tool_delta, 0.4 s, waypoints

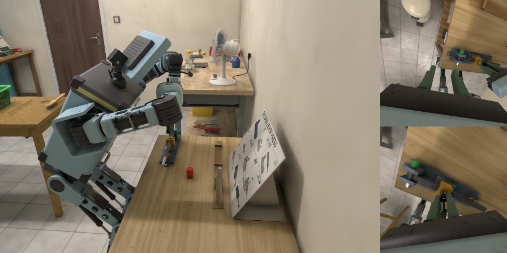R -107 619 1254, 0 100 0, 57 0 -82, 15. L -88 522 1464, -2 98 -19, -9 -19 -98, 39. Base. Camera 732, 0 43 90, 100 1 0

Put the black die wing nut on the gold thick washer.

R500500510500500500494 L500500500
